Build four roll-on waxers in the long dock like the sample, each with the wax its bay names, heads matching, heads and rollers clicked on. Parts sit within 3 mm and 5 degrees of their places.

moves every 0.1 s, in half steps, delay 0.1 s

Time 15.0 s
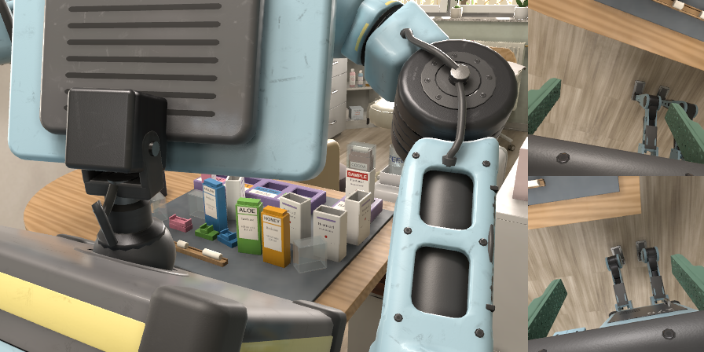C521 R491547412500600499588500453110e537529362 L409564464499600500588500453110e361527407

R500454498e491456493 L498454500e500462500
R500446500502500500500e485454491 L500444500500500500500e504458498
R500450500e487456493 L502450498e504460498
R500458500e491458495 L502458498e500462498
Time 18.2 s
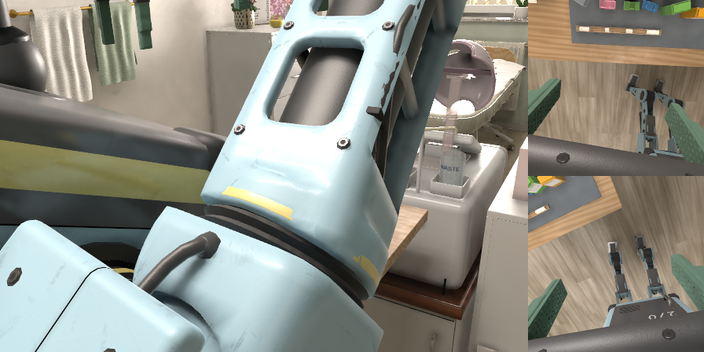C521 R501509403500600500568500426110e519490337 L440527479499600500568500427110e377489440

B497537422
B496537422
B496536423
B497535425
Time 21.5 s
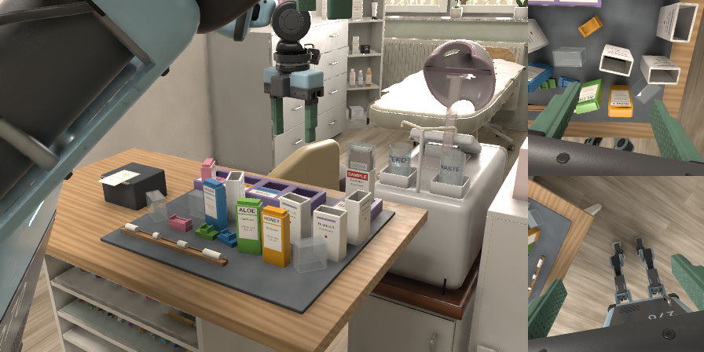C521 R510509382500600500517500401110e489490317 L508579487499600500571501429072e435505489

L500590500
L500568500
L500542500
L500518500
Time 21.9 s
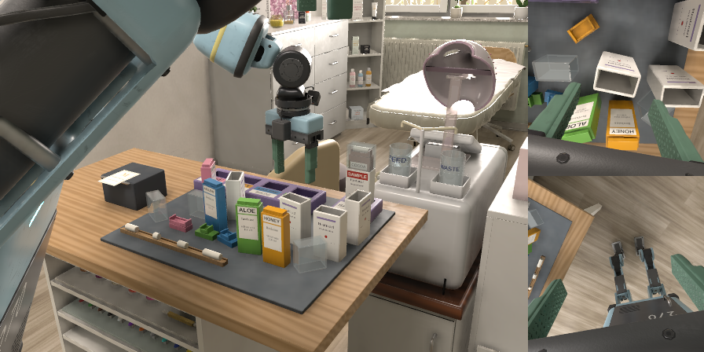C521 R510509382500600500517500401110e489490317 L508597487499600500570501429072e438510490

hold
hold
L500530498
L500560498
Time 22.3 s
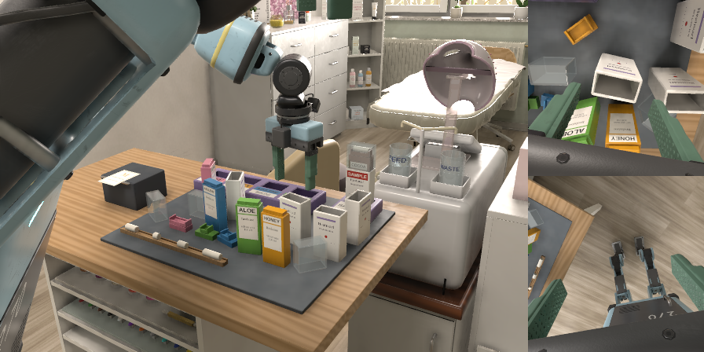C521 R510509382500600500517500401110e489490317 L507598487500600500570500429072e438510490

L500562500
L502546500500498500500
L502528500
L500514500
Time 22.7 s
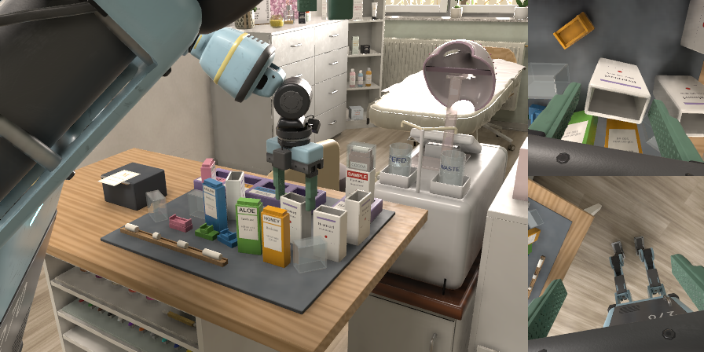C521 R510509382500600500517500401110e489490317 L507611487499600500571501430072e443515491

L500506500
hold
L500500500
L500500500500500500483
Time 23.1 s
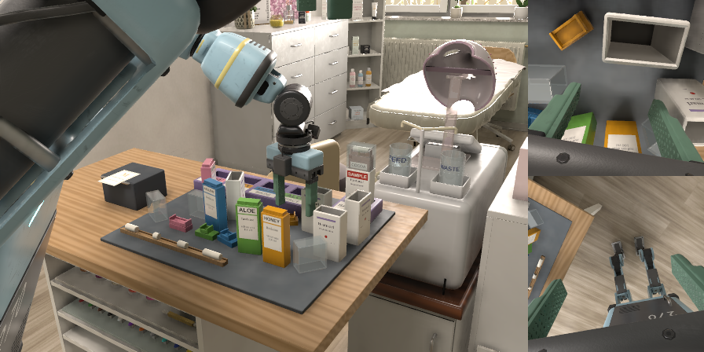C521 R510509382500600500517500401110e489490317 L508612487499600500571501430072e443516491

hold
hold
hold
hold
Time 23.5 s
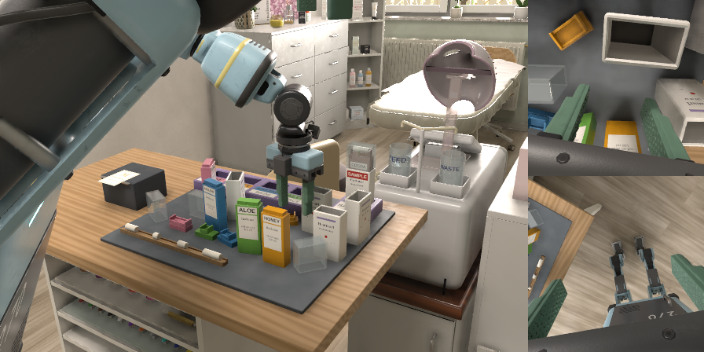C521 R510509382500600500517500401110e489490317 L508612487499600500571501430055e443516491

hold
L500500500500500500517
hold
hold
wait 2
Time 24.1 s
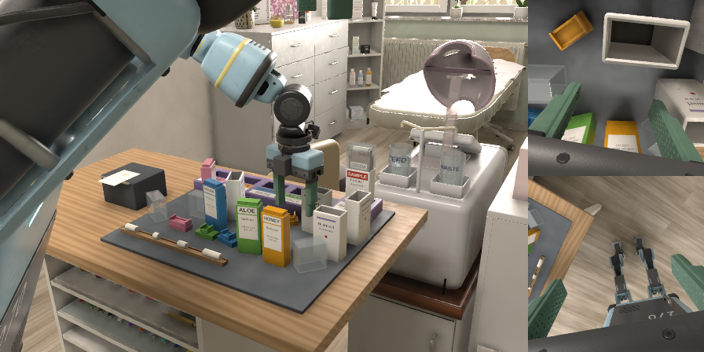C521 R510509382500600500517500401110e489490317 L508612487499600500571501430072e443516491

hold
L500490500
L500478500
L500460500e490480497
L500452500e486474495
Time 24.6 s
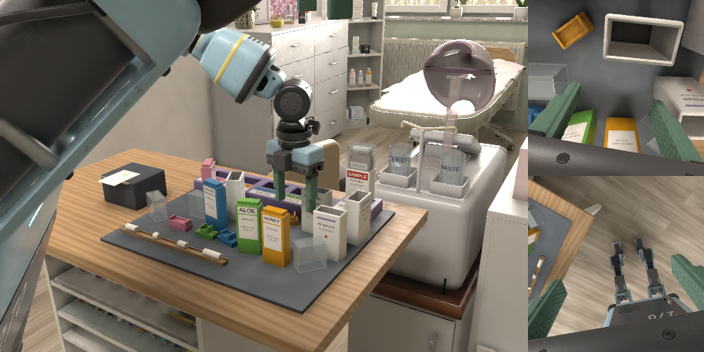C521 R510509382500600500517500401110e489490317 L508607487499600500571501430072e442514490

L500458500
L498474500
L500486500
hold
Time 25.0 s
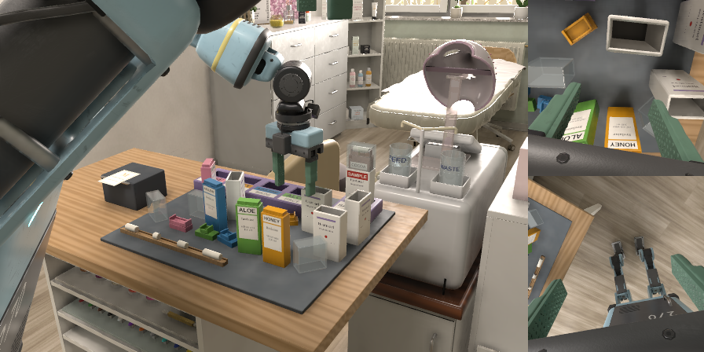C521 R510509382500600500517500401110e489490317 L507601487499600500571501430072e440511490

hold
hold
L511500509500498500500
L524500518500494500500
L539502533500488500500
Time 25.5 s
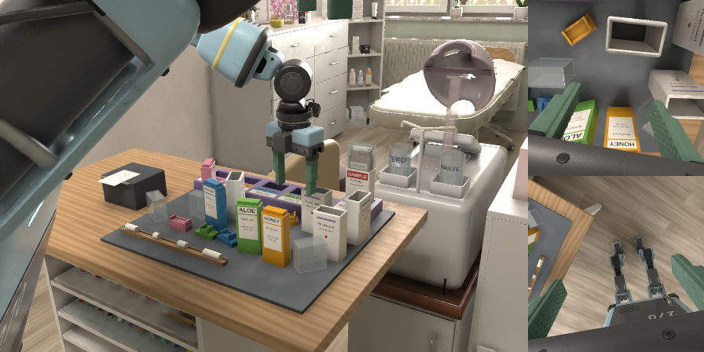C521 R510509382500600500517500401110e489490317 L509601489499600500572501431072e442511489

L552500541500484500500
L545500536500486500500
L530500523500490500500
L513500511
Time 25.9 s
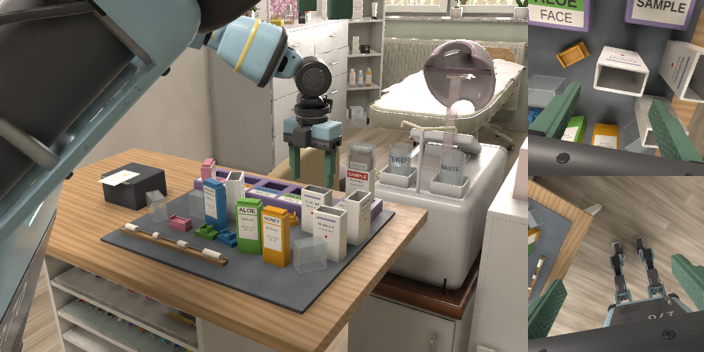C521 R510509382500600500517500401110e489490317 L518601496499600500579501438072e450515487

hold
L500500500
hold
L500504500
L500526500
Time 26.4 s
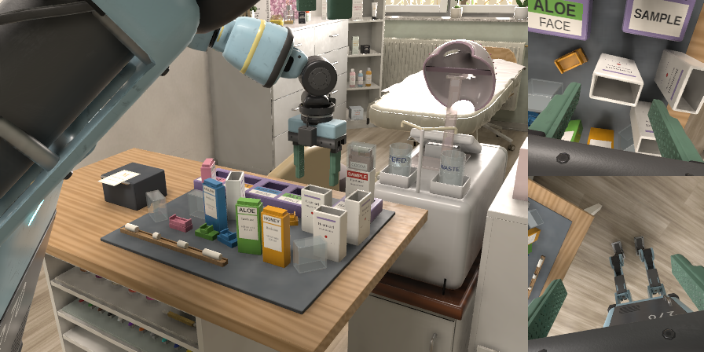C521 R510509382500600500517500401110e489490317 L519601497499600500579501439072e450516487

L500548502
L500548502
L502534502
L500522500500498498500
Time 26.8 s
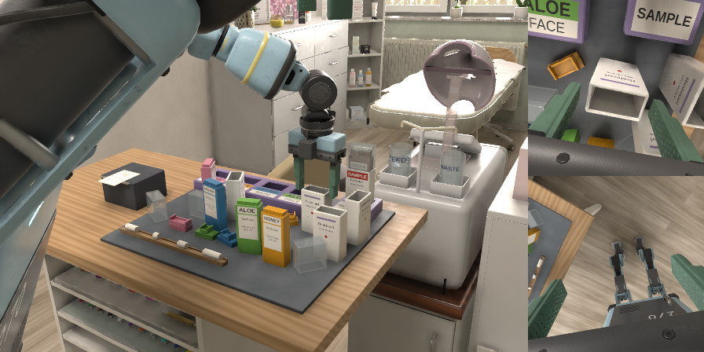C521 R510509382500600500517500401110e489490317 L520609497499600500579501439072e453520487

L500514498
L500506500
hold
hold
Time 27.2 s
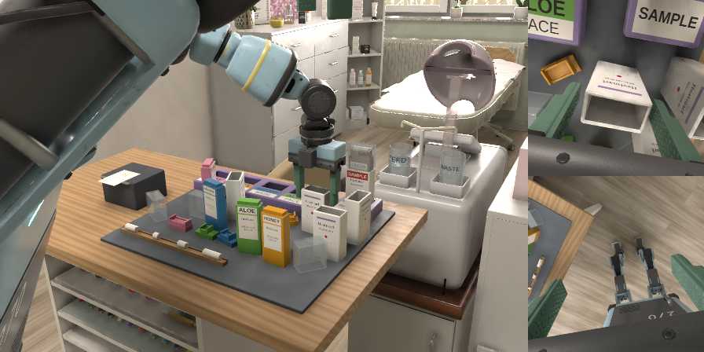C521 R510509382500600500517500401110e489490317 L520612497500600500580500440072e453521487

L500500500500500500483
hold
hold
hold
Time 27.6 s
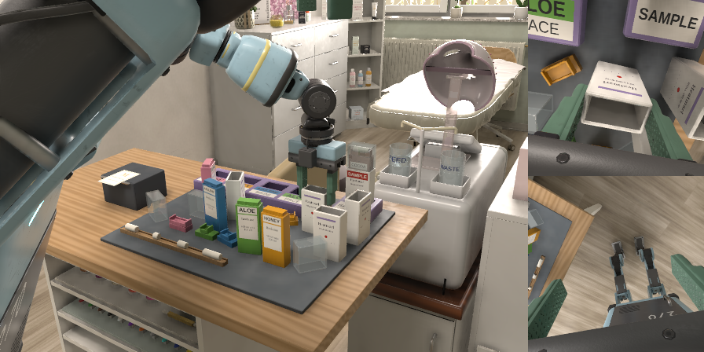C521 R510509382500600500517500401110e489490317 L520612497500600500580500440058e453521487

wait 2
L500484500
L498466502
L491446511
L480440524
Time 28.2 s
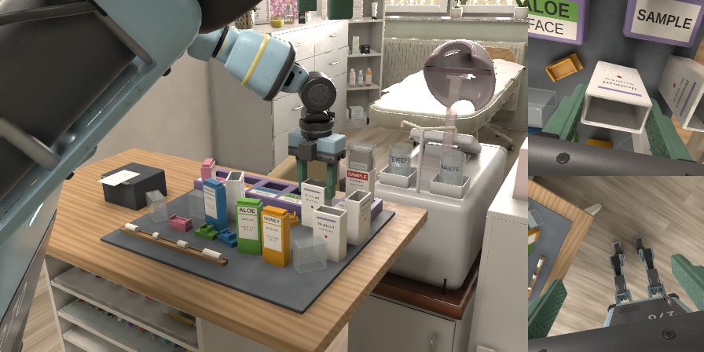C521 R510509382499600500517500401110e489490317 L519605498500600500580500440058e450518488

L462458548
L444484569500498500500
L437496582
L435498584500498502500
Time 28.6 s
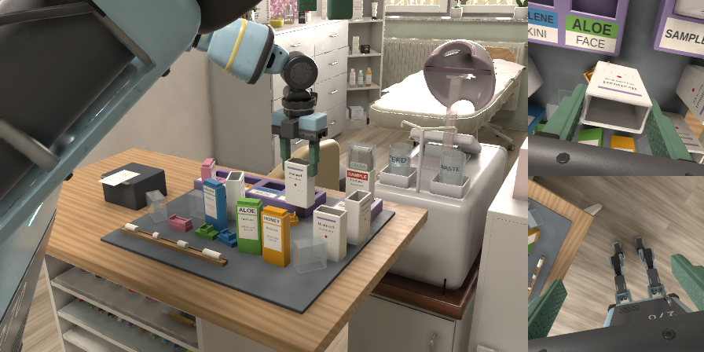C521 R510509382499600500517500401110e489490317 L508600512500600500580500440058e438518494

L433500584502498502500e448512523
L433500584502498500500e450514521
L433498584500498500500
L433500584500496500500
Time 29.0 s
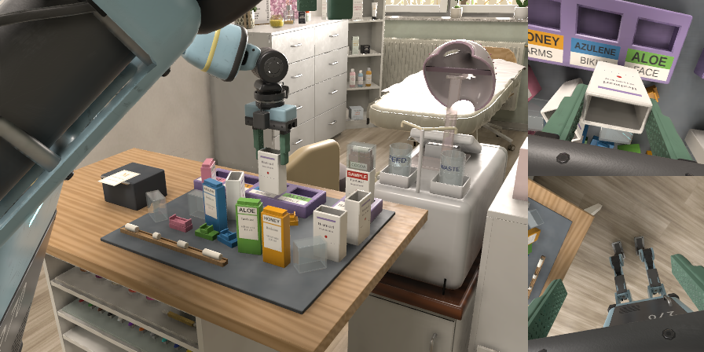C521 R510509382499600500517500401110e489490317 L495600528500600500581500441058e430520497

L433498584
L433500584
L433500584500498502500
L433500582500496502500
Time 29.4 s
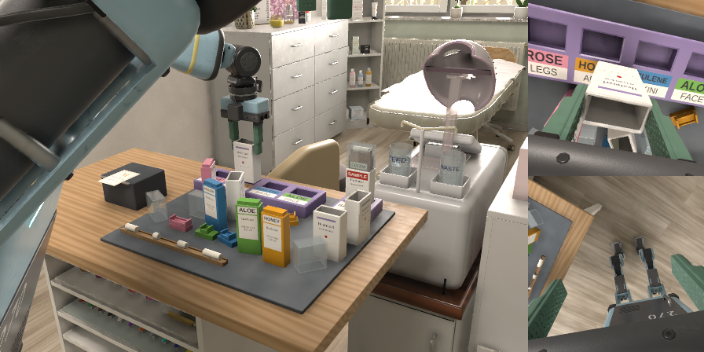C521 R510509382500600500517500401110e489490317 L480600546500600499582500443058e421526501

L437498582
L441500576502498500500
L455500558
L471500537
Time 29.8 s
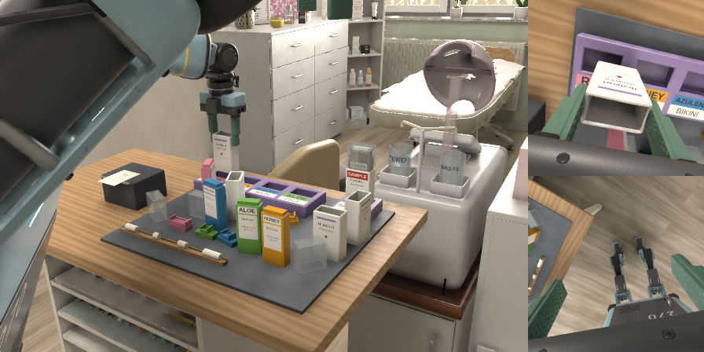C521 R510509382500600500517500401110e489490317 L466600563500600499583500445058e421531502

L488498517
hold
hold
hold
L502510500
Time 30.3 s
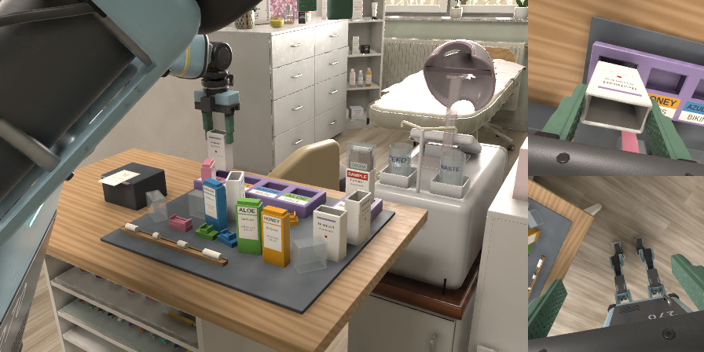C521 R510509382500600500517500401110e489490317 L463600566500600500583500444058e423533502

L502522498500498500500
L502522498
L502518500
L502518500
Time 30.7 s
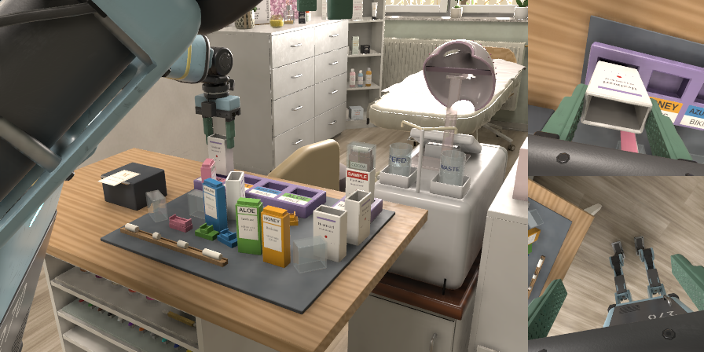C521 R510509382500600500517500401110e489490317 L464604566500600500584500445058e424535502

L500520500
L500522500
L500520500
L500512500
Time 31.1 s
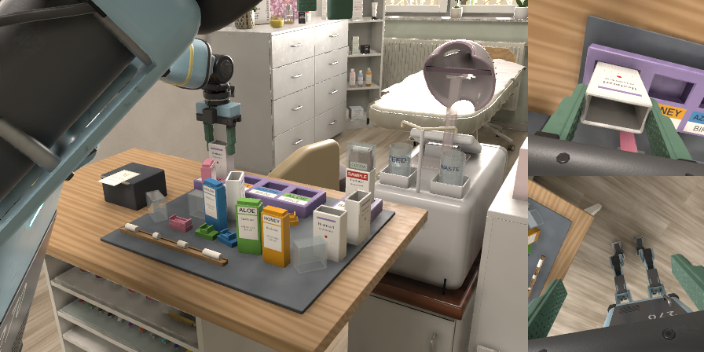C521 R510509382500600500517500401110e489490317 L464609566499600500584500445058e425537502

hold
hold
hold
L500502500500500500508
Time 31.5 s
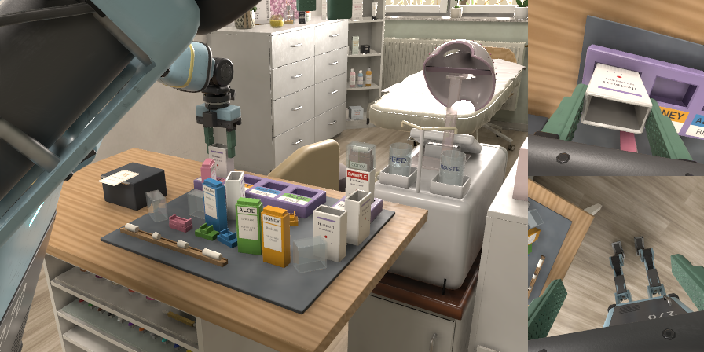C521 R510509382500600500517500401110e489490317 L464609566500600500584500445058e425537502

hold
hold
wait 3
L500482500
L500466500
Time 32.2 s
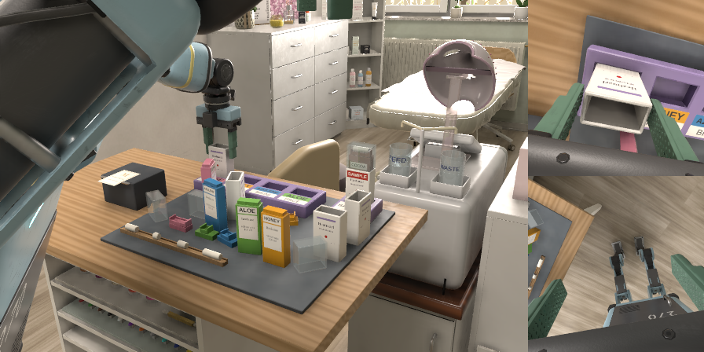C521 R510509382500600500517500401110e489490317 L464610566500600500584500445066e425537502

L500460500
L500464498498502500506
L501476490500508500500
L504492476500516500500
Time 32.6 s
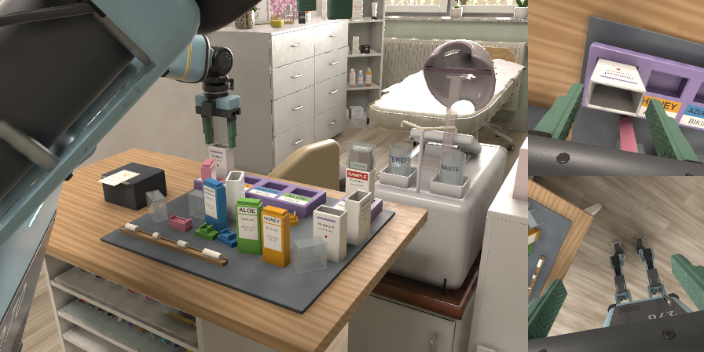C521 R510509382500600500517500401110e489490317 L464601566500600499583500444072e422533502

L508500453500532500500
L514500432500546500500
L519500418500556500500e432528508
L522500410500562500500e440552503
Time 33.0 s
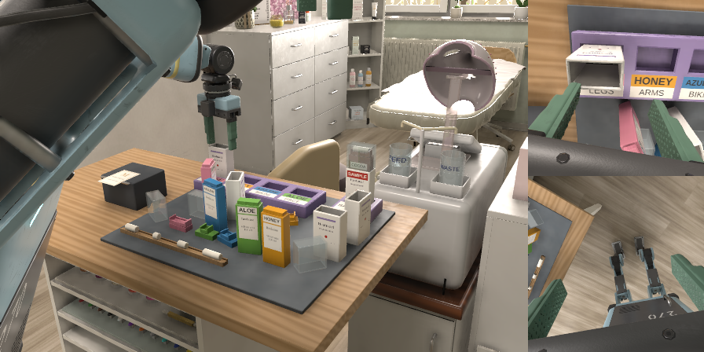C521 R510509382499600500517500401110e489490317 L466601554500600500564500423072e408535503

L524500407500564500500e456566504
L524500407500564500500
L522498408500564500500
L520500412500562502500
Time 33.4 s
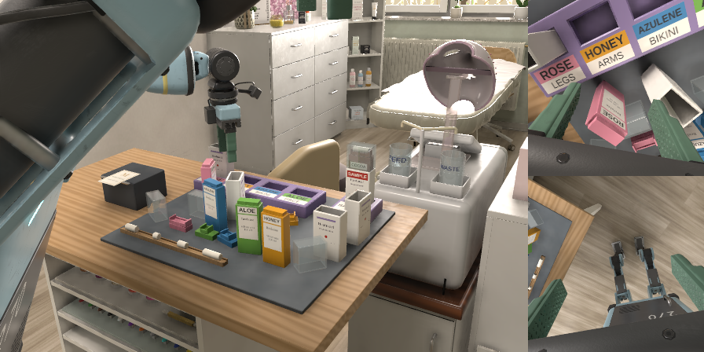C521 R510509382500600500517500401110e489490317 L472601533500600500520500402072e401549503

L516506430498548502500
L512510453498532500500
L506510475498516500500
hold
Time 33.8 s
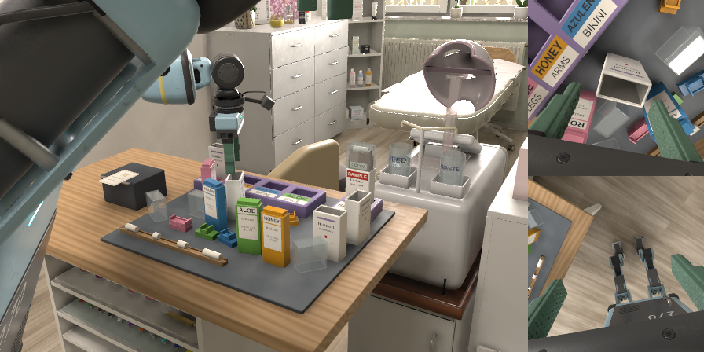C521 R510509382500600500517500401110e489490317 L475602521500600501489501401072e400550503

hold
L500534500
L502564500
L500552502
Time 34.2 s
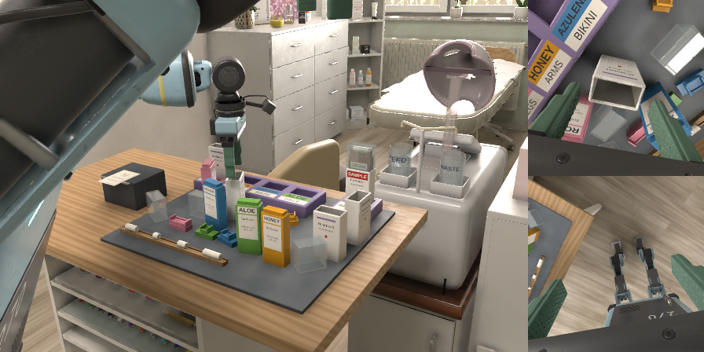C521 R510509382500600500517500401110e489490317 L476605520499600500487500401072e401550503

L500522502
L500508500
hold
hold
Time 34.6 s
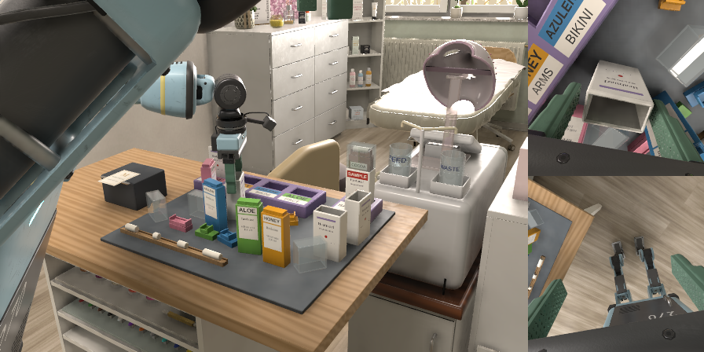C521 R510509382500600500517500401110e489490317 L476613520499600500487500401072e401548503

L502500500500500498483
hold
L500500500
hold
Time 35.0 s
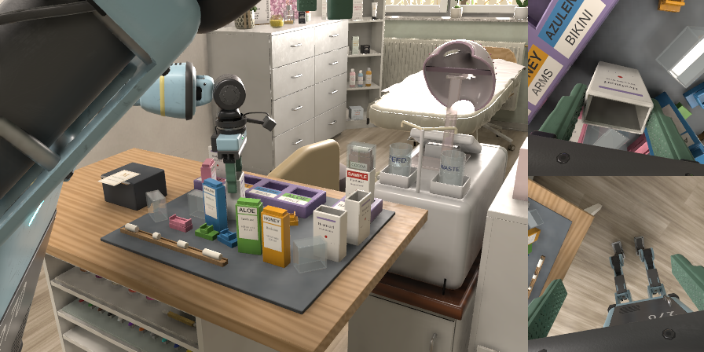C521 R510509382500600500517500401110e489490317 L476613520500600500487500401058e401550503

hold
hold
L500482500
L500466502
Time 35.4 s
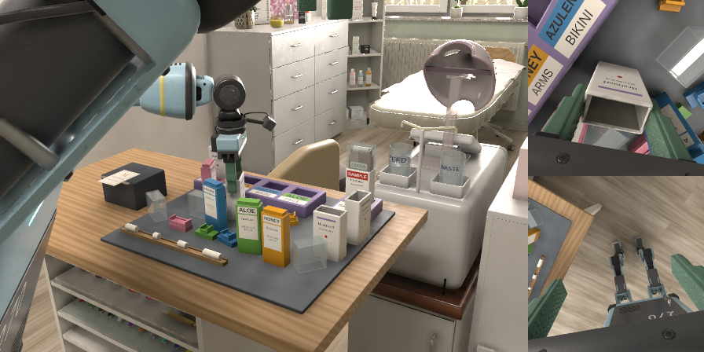C521 R510509382500600500517500401110e489490317 L476611520500600500487500401058e401550503

L501452508500492500500
L502448520500482502500
L508464539500464500500
L511486555500448500500e530422501
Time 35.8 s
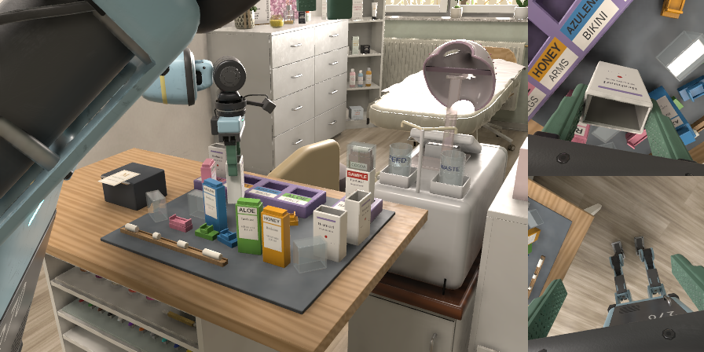C521 R510509382500600500517500401110e489490317 L476602523500600500497500400058e401548504

L510498565500440500500
L512498569500438500500
L514496571500438500500
L514498569502438500500
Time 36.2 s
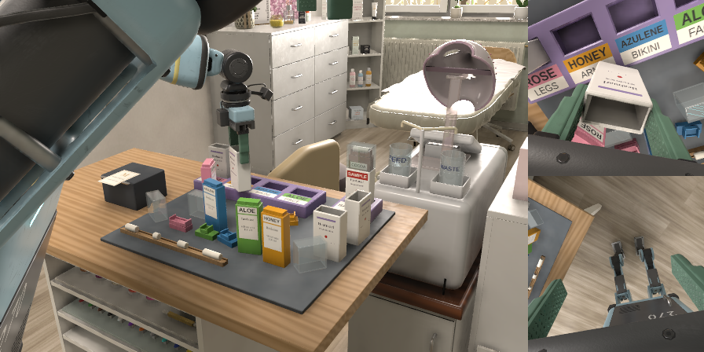C521 R510509382500600500517500401110e489490317 L478602540499600499548499412058e414530502

L512500567502438500500
L512500563502442498500
L509500549502456498500
L505500532500472500500
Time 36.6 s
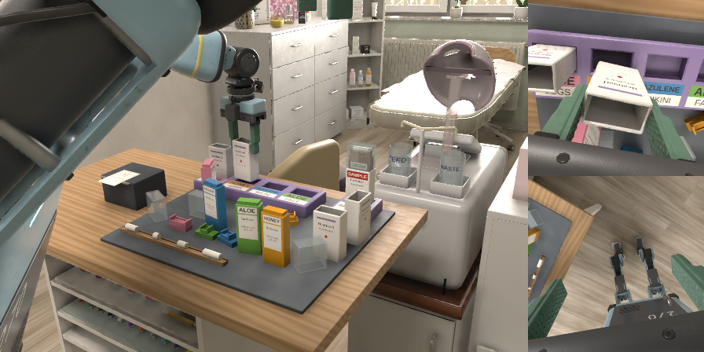C521 R510509382500600500517500401110e489490317 L481602553500600500580500440058e427529500

L501498514500486500500
L500498504
hold
hold
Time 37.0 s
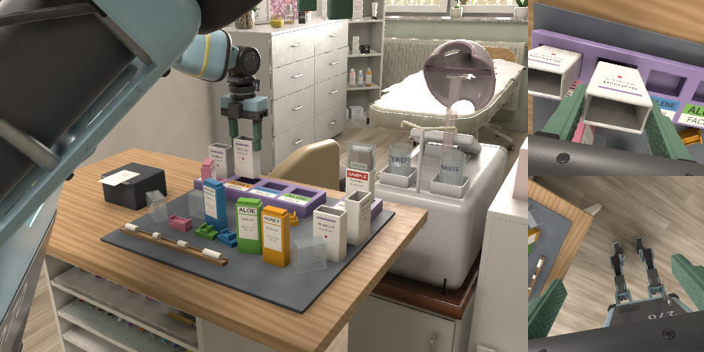C521 R510509382500600500517500401110e489490317 L481601555500600500583500445058e429530500

L500508500502500502500
L498518498
L498524498
L498526500
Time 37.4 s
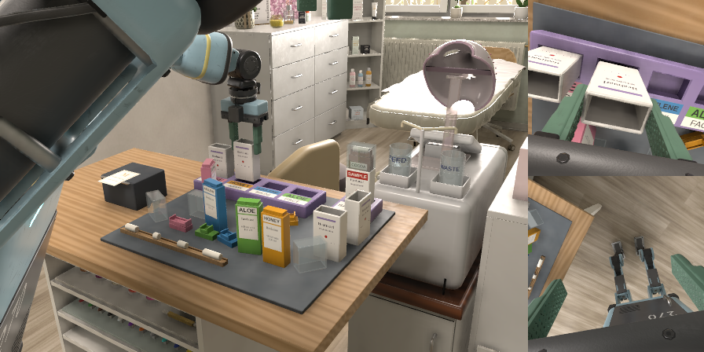C521 R510509382500600500517500401110e489490317 L481605555499600501583501445058e429531500

L500526500
L500522500
L500514500
hold
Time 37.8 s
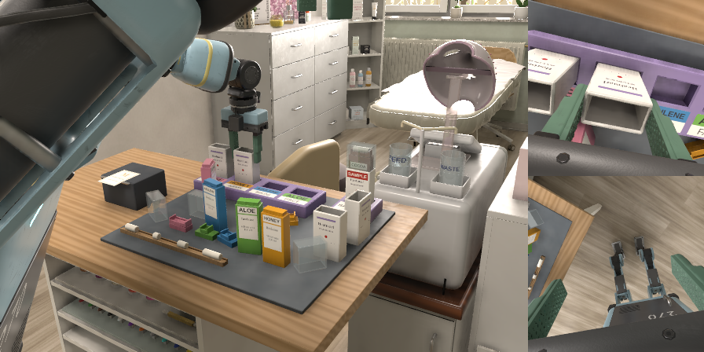C521 R510509382500600500517500401110e489490317 L481609555499600501583501445058e430533500

hold
hold
L500502500500500500508
hold
hold
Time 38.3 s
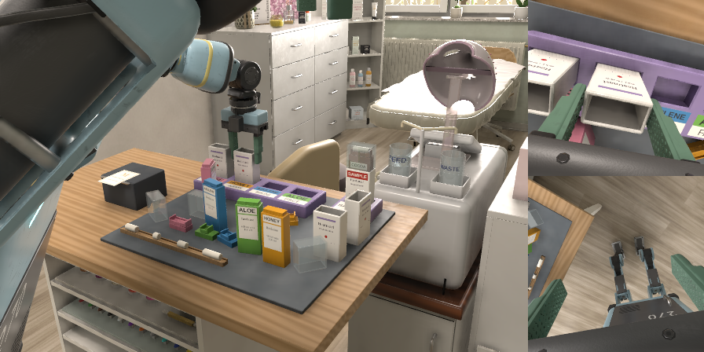C521 R510509382500600500517500401110e489490317 L481610555499600501583501445066e431533500

hold
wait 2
L500482500
L500466500
L500458498
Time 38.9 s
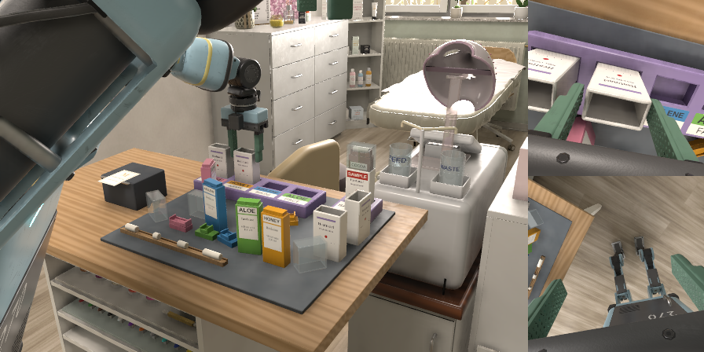C521 R510509382500600500517500401110e489490317 L481607555500600501583501445066e430533500

L501462494
L512476477
L524492456500500502506
L536500430
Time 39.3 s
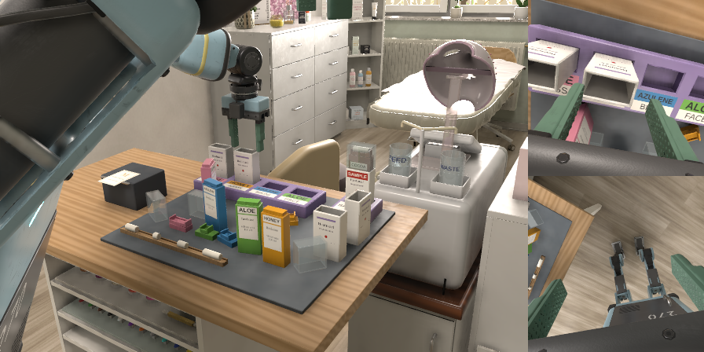C521 R510509382500600500517500401110e489490317 L482601551499600501583501445066e428529500

L544500412
L547500403498500498500
L549500401
L549500401e523470486
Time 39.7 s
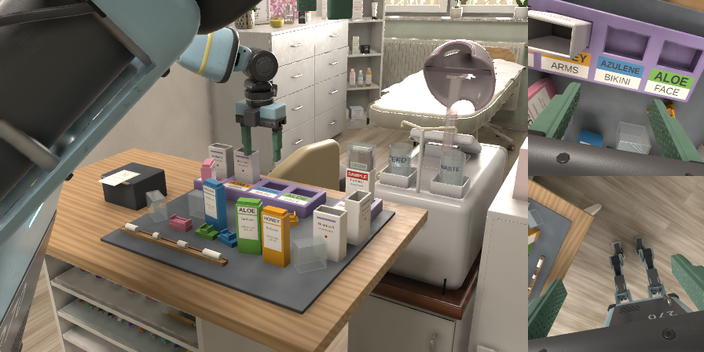C521 R510509382500600500517500401110e489490317 L494601529499600501583501445072e427523499

L549498403
L547500403
L547502401
L549500403
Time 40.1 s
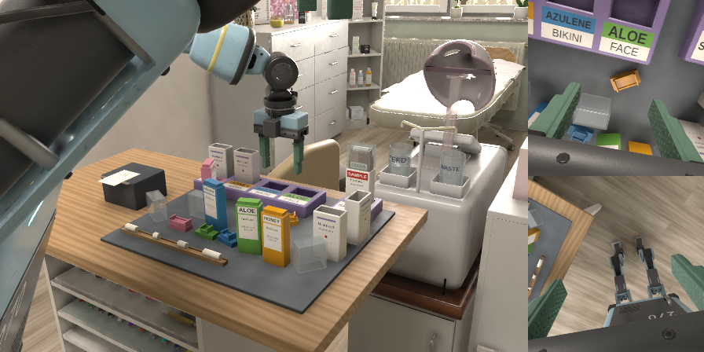C521 R510509382500600500517500401110e489490317 L505601508499600501583501445072e435516494

L549498403
L547500401498500500500
L547500403
L548500405
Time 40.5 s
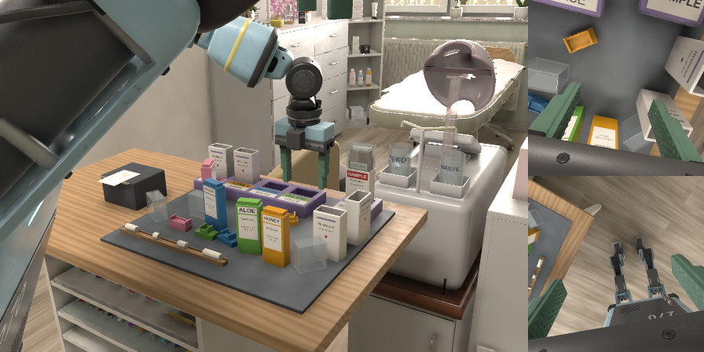C521 R510509382500600500517500401110e489490317 L516600487499600501584501445072e447512487

L544500410e547502470
L534506433e535518485
L520510458e518520496
L510506481e508514501
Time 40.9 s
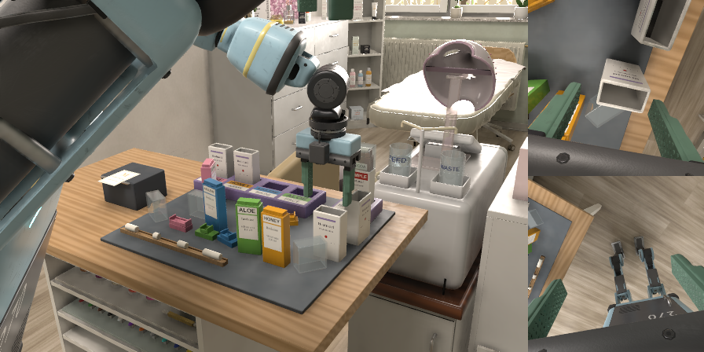C521 R510509382500600500517500401110e489490317 L523601472499600501584501445072e455514483

Le500506502
hold
hold
L500534502
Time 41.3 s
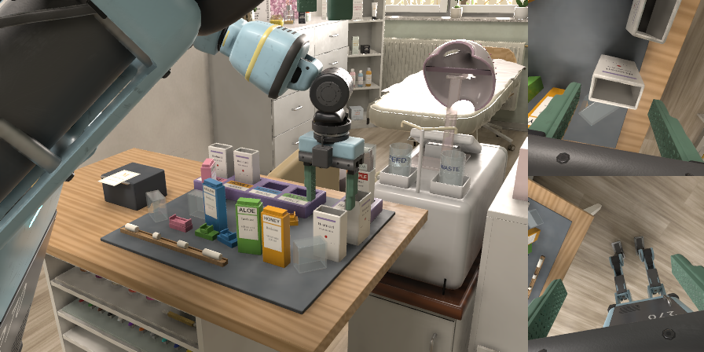C521 R510509382500600500517500401110e489490317 L524602471499600501584501445072e455515483

L500566502
L500554500
L502522500
L500506500
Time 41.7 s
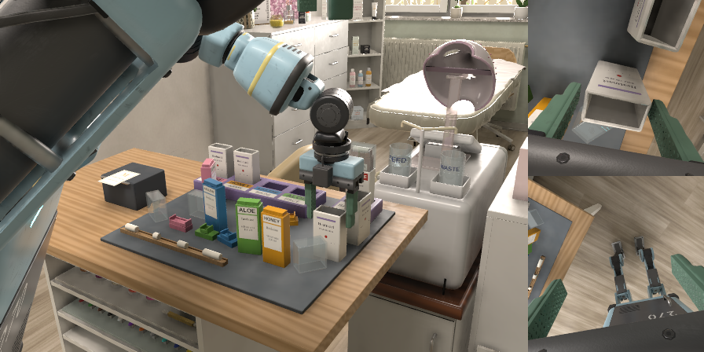C521 R510509382499600500517500401110e489490317 L524612471499600501584501445072e458519483

L498500500500502500500
hold
L500500500500500500483
hold
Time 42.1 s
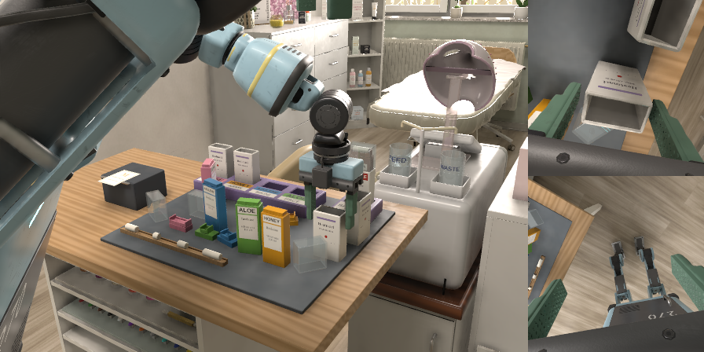C521 R510509382500600500517500401110e489490317 L524612471499600501583501444070e458520483

hold
hold
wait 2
L500484500
L500466500
